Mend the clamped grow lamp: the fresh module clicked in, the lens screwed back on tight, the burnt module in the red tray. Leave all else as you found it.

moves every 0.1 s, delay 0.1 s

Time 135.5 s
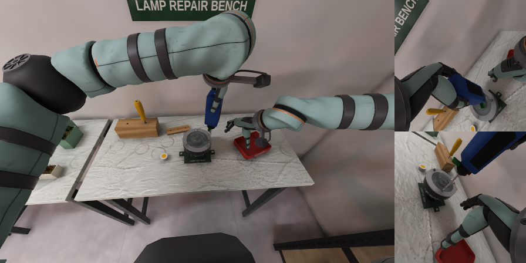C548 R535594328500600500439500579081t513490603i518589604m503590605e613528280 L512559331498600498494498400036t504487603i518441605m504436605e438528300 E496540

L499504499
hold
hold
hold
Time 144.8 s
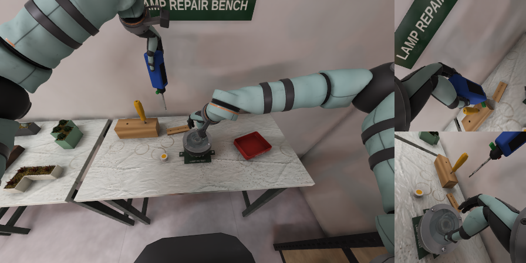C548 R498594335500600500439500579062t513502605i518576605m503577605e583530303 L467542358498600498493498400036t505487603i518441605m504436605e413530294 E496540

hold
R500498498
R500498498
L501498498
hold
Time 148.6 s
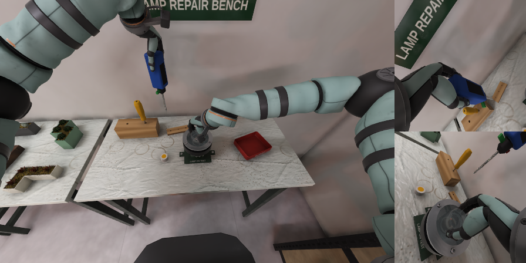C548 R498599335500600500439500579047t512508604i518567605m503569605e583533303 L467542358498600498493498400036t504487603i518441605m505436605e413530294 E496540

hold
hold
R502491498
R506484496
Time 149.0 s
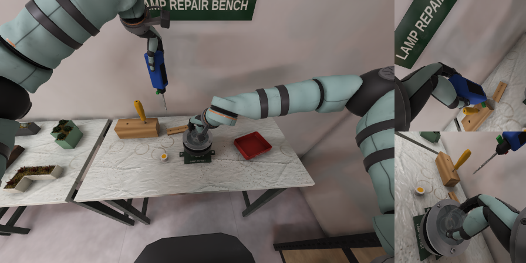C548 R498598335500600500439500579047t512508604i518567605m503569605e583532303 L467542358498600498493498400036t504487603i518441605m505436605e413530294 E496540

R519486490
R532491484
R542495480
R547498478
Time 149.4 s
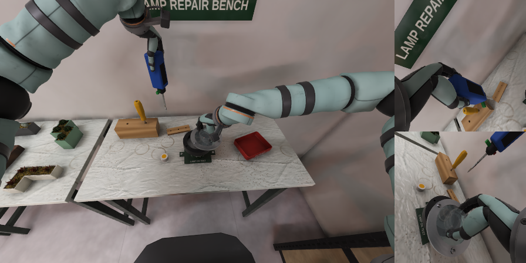C548 R511593329500600500439499579047t512508604i518567605m503569605e596528296 L467542358498600498493498400036t504487603i518441605m505436605e413530294 E496540

R548499477
R545502478
R535516483
R524530488
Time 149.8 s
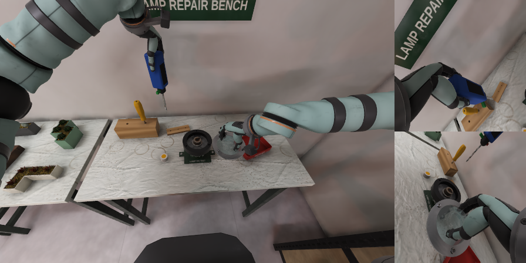C548 R528595321499600501439499579047t512508604i518567605m503569605e609528284 L467542358498600498493498400036t504487603i518441605m505436605e413530295 E496540

R512541494
R503547498
R499543498
R499536498
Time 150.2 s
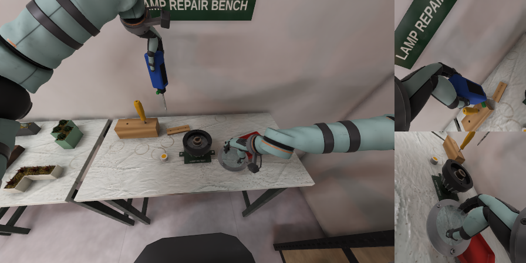C548 R533616319500600500439500579047t512508604i518567605m503569605e613540283 L467542358498600498493498400036t504487603i518441605m505436605e413530294 E496540

R499525498
R499516498
R500512498t503526496m501490499
R499510498t502520498i499487498m501493499e496506504
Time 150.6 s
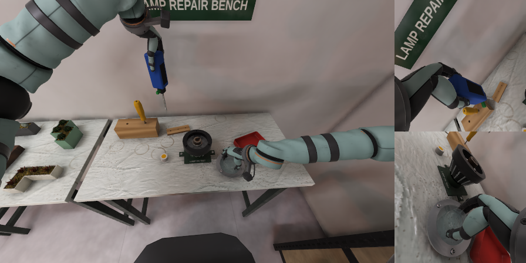C548 R533625319500600500439500579047t512508604i518567605m503569605e612546285 L467542358498600498493498400036t504487603i518441605m505436605e413530294 E496540

R499505499t501507500i499496500m500498500
Rt499500500i500501500m500501500
Rt499499500i500502500m500502500
Rt499499500i500502500m500502500
Rt500498500i500502500m500503500
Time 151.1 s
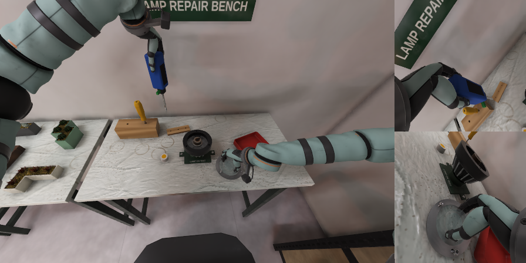C548 R533628319500600500439500579052t513505605i518569605m503570605e611548286 L467543358498600498493498400036t504487603i518441605m505436605e413530295 E496540

Rt500496500i500506500m500506500
Rm500505500
Rt500498500m500504500
hold
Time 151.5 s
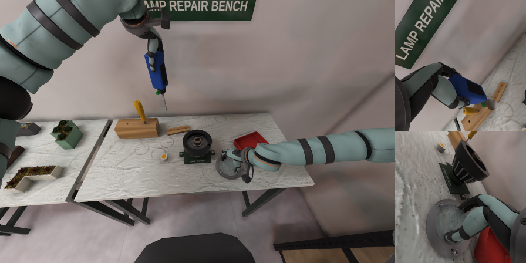C548 R533628319500600500439500579061t513502605i518575605m503576605e611548286 L467543358498600498493498400036t504487603i518441605m505436605e413530295 E496540

Rt500501500
Rm501500500
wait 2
R500491498
R500482498t500502500i500497500m500497500
R499469499t500504500i500495500m500495500
R498457499t500504500i500495500
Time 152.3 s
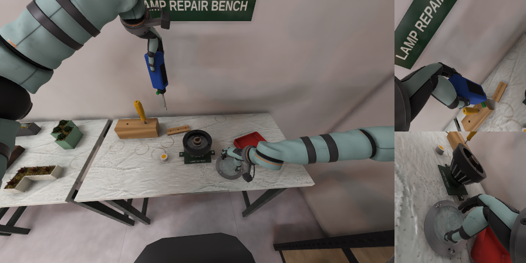C548 R533624319500600500439500580060t513503605i518575605m504576605e611546285 L467543358498600498493498400036t504487603i518441605m505436605e413530294 E496540

R497452499t500504500i500496500m500495500
R494452501t500504500
R481460507t500502500i500498500m500499500
R468470513t500510499i499492499m500497499
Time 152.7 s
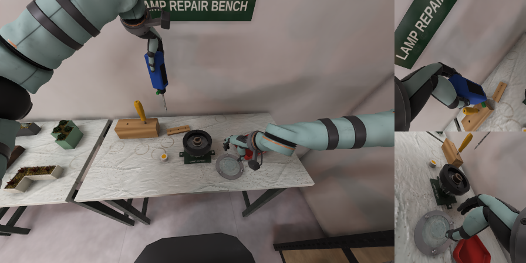C548 R532605320500600500439500580050t513507605i518569605m504570605e613533282 L467543358498600498493498400036t504487603i518441605m505436605e413530295 E496540

R459483518t500501500i500499500m500499500
R455493519e461500533
R454497519t500497500e457502531
R455499518i500502500e457504527
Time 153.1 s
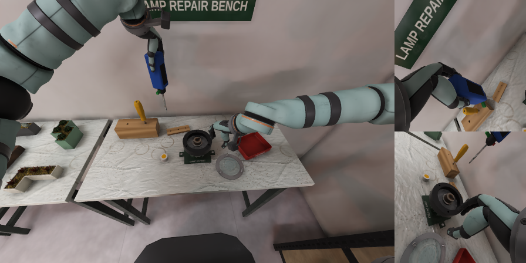C548 R513597328500600499439501579045t513511605i518567605m504568605e594530297 L467543358498600498494498400036t504487603i518441605m505436605e413530294 E496540

R464505514
R475512510
R487517505
R497517500
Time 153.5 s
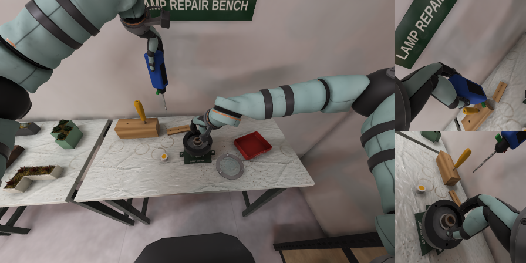C548 R499600335500600499439501579046t513510604i518569605m504569605e583534304 L467542358498600498494498400036t504487603i518441605m505436605e413530294 E496540

R501515499
R501511499
R500505498
hold
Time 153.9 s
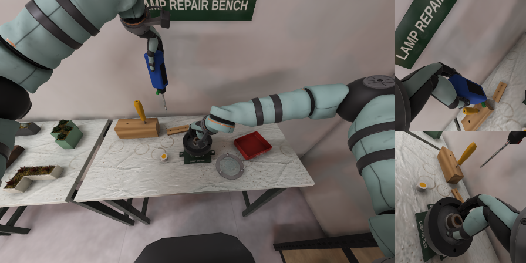C548 R498606335500600500439500579046t513510604i518569605m504569605e582537304 L467542358498600498493498400036t504487603i518441605m505436605e413530294 E496540

hold
Rt500503500i500497500m500497500
Rt500506500i500495500m500495500
Ri500495500m500495500
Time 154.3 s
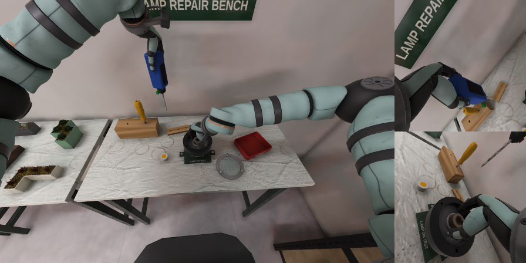C548 R498607335500600500439500579044t513511604i518567605m504567605e582538304 L467542358498600498493498400036t504487603i518441605m505436605e413530294 E496540

Rt500505500i500495500m500495500
Rt500504500i500495500m499495500
Rt500504500i500495500m499495500
Rt500504500i500495500m500495500
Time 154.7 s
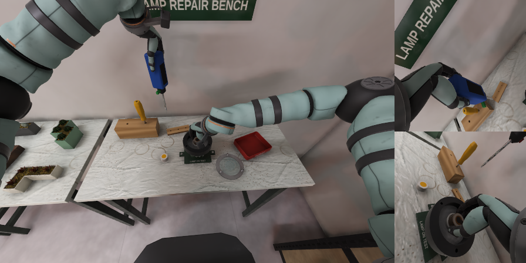C548 R498607335500600500439500579032t513517604i518561605m503561605e582538304 L467542358498600498493498400036t504487603i518441605m505436605e413530294 E496540

Rt500499500i500495500m500495500
Ri500495500m500495500
Rt500506499i500497499m500498499
Rt501517496i500492497m500496498
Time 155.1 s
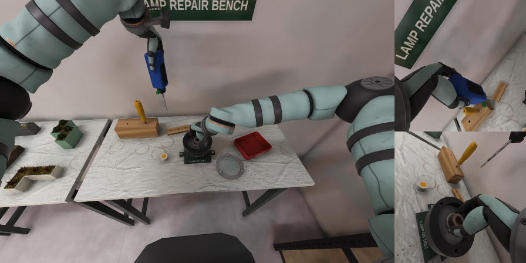C548 R498607335500600500439500579028t513516604i518557605m503557606e582538304 L467542358498600498493498400036t504487603i518441605m505436605e413530294 E496540

Rt502526493i499487496m500494497
Rt502526492i499486496m501492497
Rt502526492i499484495m501491497
Rt501521493i499486495m501492497
hold
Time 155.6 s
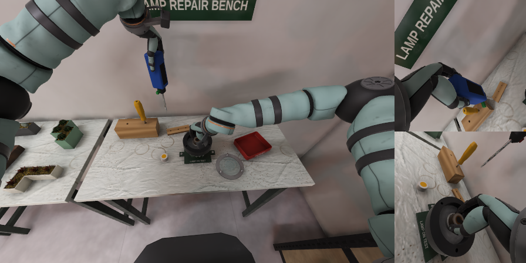C548 R498607335500600500439500579024t513520604i517556605m504557605e582538304 L467542358498600498493498400036t504487603i518441605m505436605e413530294 E496540

Ri499487496
Ri500487496
R500497499
R500495499
R500494499
R500492499t501524492i499485495m500491497
R500491499t501525492
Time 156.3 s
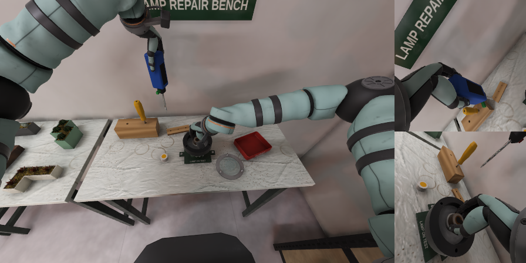C548 R498606334500600500439500580024t514519604i518556605m504557605e582537304 L467542358498600498493498400036t504487603i518441605m505436605e413530294 E496540

R500491498
Rt501521494i499487496m500492497
hold
hold
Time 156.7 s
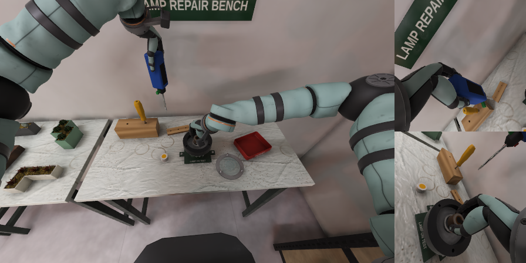C548 R498604335500600500439500579024t513520604i518556605m503557605e582536304 L467542358498600498493498400036t504487603i518441605m505436605e413530295 E496540

hold
R500493498
R501486498500501500500t502518495i499489497m501493498
R504479499500503500500t501517496i499490498m501494498
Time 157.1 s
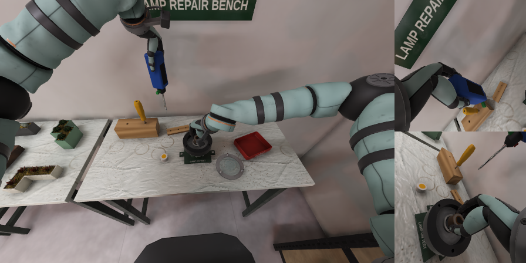C548 R498603335500600500439500580024t512520604i518556605m503557605e583534304 L467542358498600498493498400036t504487603i518441605m505436605e413530294 E496540

R509477500500506500500t501516496i500491498
R524482503500508500500t501515497
R539489506500509500500
R548494507500510500500t501514497i499492498m500494498
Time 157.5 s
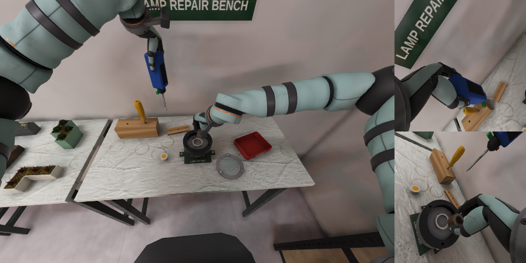C548 R504595336500600500446500584025t512519604i518556605m503557605e587530301 L467542358498600498493498400036t504487603i518441605m505436605e413530294 E496540

R550497507500510499500t501515496i499492497
R550498508500509499500t502516496i499491497
R550498508500509500500
R550499507500510500500
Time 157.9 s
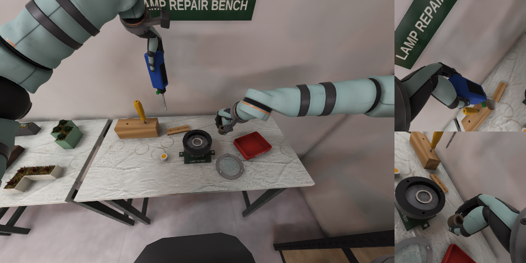C548 R525594340500600500459500591025t512519605i518556605m503557605e602528291 L467542358498600498493498400036t504487603i518441605m505436605e413530294 E496540

R549499507500510499500
R549500508500510499500
R548503508500509500500
R543515506500508499500
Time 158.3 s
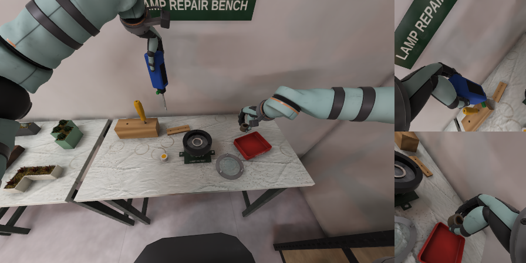C548 R550595344499600500475500597025t513519605i518556605m503557605e615529277 L467542358498600498493498400036t504487603i518441605m505436605e413530294 E496540

R535528505500507499500
R522537503500505500500
R510540501
R503531499501501499500
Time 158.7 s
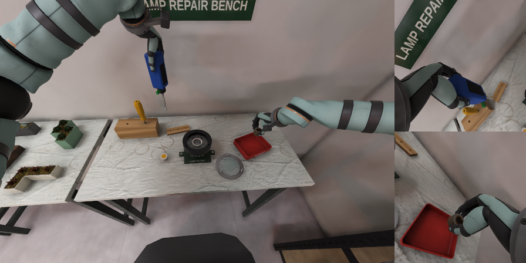C548 R564609346499600499483501599025t513519605i518556605m503557605e617535277 L467542358498600498493498400036t504487603i518441605m505436605e413530295 E496540

R499519498
R499508498
R499501498
hold
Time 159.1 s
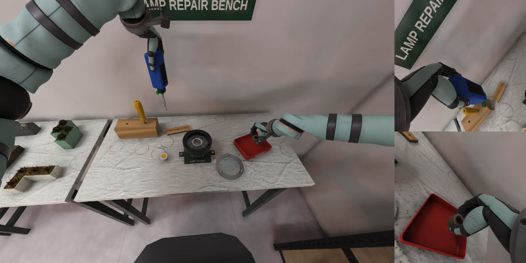C548 R564617346500600500484500599025t513519605i518556605m503557605e617538278 L467542358498600498494498400036t504487603i518441605m505436605e413530294 E496540

hold
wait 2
R498497499 Lt507468491m499514495
hold
hold
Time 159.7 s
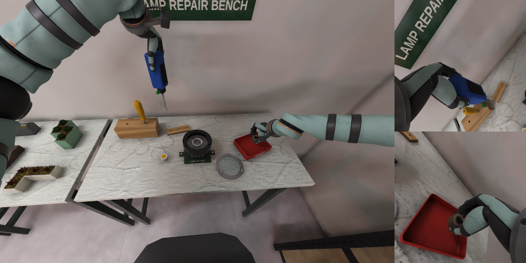C548 R564617346500600500484500599025t513519605i518556605m503557605e617538278 L467542358498600498493498400036t504487603i518441605m504436605e413530294 E496540

R499498499
hold
hold
R499508499e496503506
R499517499
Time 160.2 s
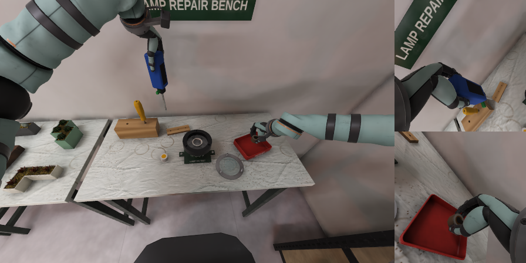C548 R564617346500600500484500599025t513519605i518556605m503557605e617539278 L467542358498600498493498400036t504487603i518441605m503436605e413530294 E496540

R500519499500500500500
R500516498t501512497i500493498m500495498
R500508498t500504499i500498499m500498499
Rt500499500i500501500m500501500
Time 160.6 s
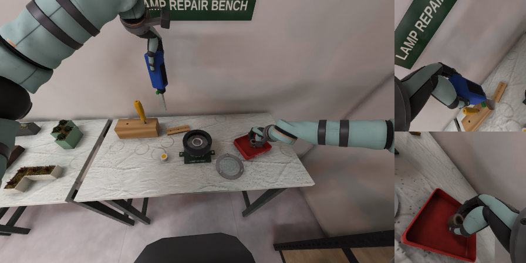C548 R564625346500600500484500599025t513519605i518556605m503557605e615542280 L467542358498600498493498400036t504487603i518441605m503436605e413530294 E496540

Rt500499500i500501500m500502500 Lt506468491
Rt500499500i500502500m500502500
R499498499t500498500i500502500m500503500
Rt500495500i500506500m500506500
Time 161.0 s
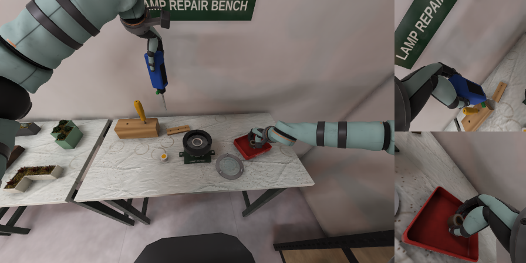C548 R564626346500600500484500599029t512517605i518558605m503559605e615543280 L467542358498600498493498400036t504487603i518441605m503436605e413530295 E496540

Rt500493500i500508500m500508500
Rt500495500i500507500
hold
hold
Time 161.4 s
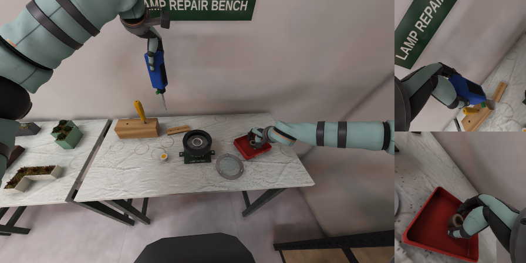C548 R564626346500600500484500599043t512511605i518567605m503567605e615543280 L467542358498600498493498400036t504487603i518441605m503436605e413530294 E496540

hold
Rm501500500
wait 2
R499490499
R499481499t500498500i500503500m500503500
R500473498500498500500t500495500i500506500m500505500
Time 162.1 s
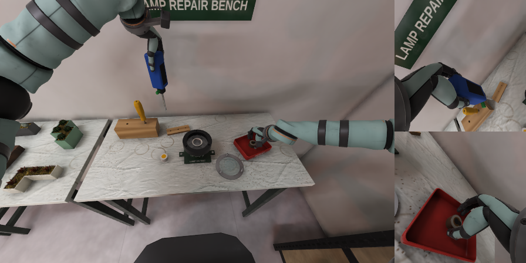C548 R564622346500600500484500599045t512510605i518567605m504568605e616541280 L467542358498600498493498400036t504487603i518441605m503436605e413530294 E496540

R499465498500497500500t500496500
R497456498500496500500
R494450498500494500500
R481455496500493500500
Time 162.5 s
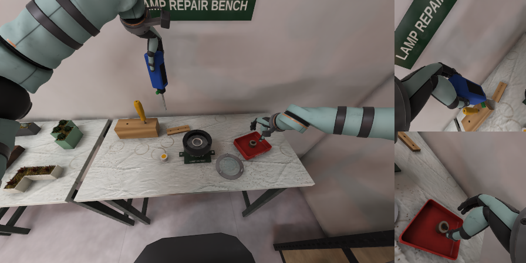C548 R563604346500600500477500597053t512507605i518573605m504572605e618532275 L467542358498600498493498400036t504487603i518441605m503436605e413530294 E496540

R466464493500493500500
R455478491500493500500
R449490490500493500500e478496526
R447497489499494500500
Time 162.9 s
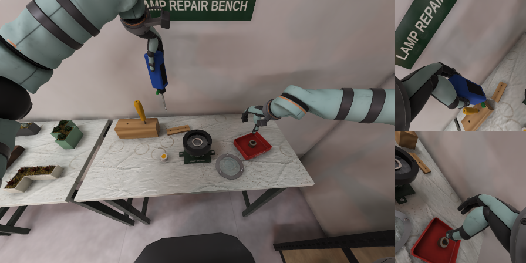C548 R545594343500600500467500594053t512507605i518573605m504572605e612528281 L467542358498600498493498400036t504487603i518441605m503436605e413530295 E496540

R447498489500495500500
R448498489500494500500
R448498488500494500500
R448498488500494501500
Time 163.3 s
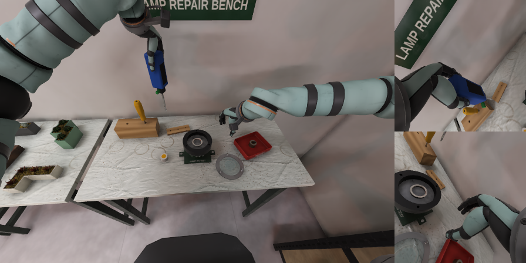C548 R521594339501600500459501591053t512507605i518573605m504572605e599528294 L467542358498600498494498400036t504487603i518441605m503436605e413530294 E496540

R447499489500494501500
R448499490501495501500
R448498489501494500500
R448498489500494500500
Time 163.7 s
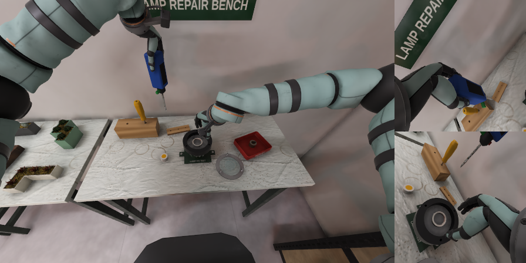C548 R498594334501600500451500587053t512507605i518573605m504572605e581529303 L467542358498600498494498400036t504487603i518441605m503436605e413530294 E496540

R448498489500494501500
R449499489500494501500 Lt505468492m501514495
R449502489500494501500
R453512490501495501500
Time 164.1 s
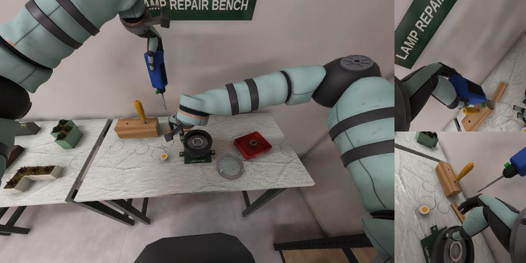C548 R478594330500600499444501583053t512507605i518573605m504572605e566529307 L467542358498600498494498400036t503487603i518441605m504437605e413530294 E496540

R460524491501496500500
R474536494501497500500 Lt509468491
R487542497500498501500
R496534498
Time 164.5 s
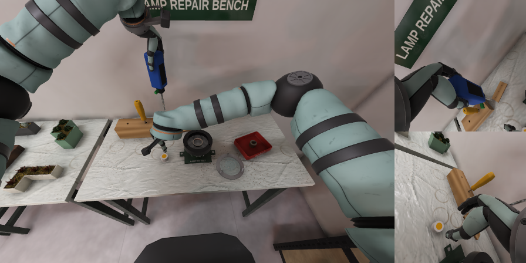C548 R462610327501600499439501579053t512507605i518573605m504572605e547541309 L467542358498600498494498400036t502487603i518441605m505437605e414530294 E496540

R501522499
R502510499
hold
R501499499
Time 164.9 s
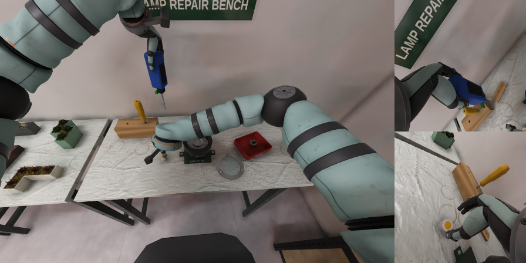C548 R462616327500600499439501579053t512507605i518573605m504572605e546545309 L467542358498600498493498400036t502487603i518441605m505437605e413530294 E496540

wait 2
Lt509468491m499513495
R502498499
R503498499
hold
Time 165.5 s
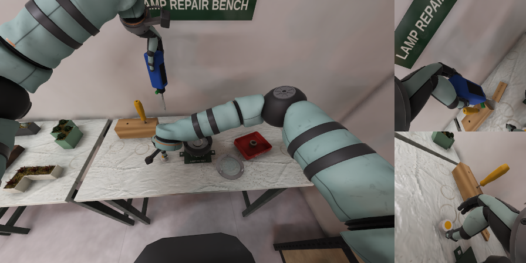C548 R462616327500600499439501579053t512507605i518573605m504572605e546545309 L467542358498600498493498400036t503487603i518441605m504437605e413530294 E496540

hold
hold
R501504499t500502500i499498500m500499500
R501510499t501507499i499494500m500497499
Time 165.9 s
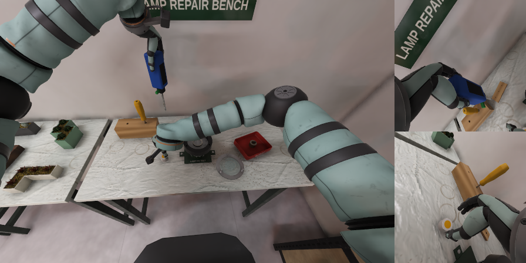C548 R462616328500600500439500579053t512507605i518573605m504572605e547545309 L467542358498600498493498400036t503487603i518441605m504437605e413530294 E496540

R500516499t501503500i500497500m500499500
R500520499t500499500i500500501m500499500
R501517498t500497500i500502500
R501511499
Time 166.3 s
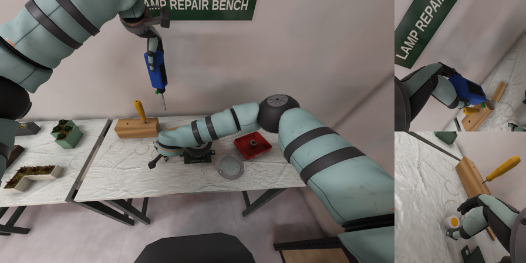C548 R462624328500600499439501579049t513509604i518570606m504571605e545550309 L467542358498600498493498400036t503487603i518441605m504437605e413530294 E496540

hold
R501500498
hold
Rt500506500i500495500m500495500
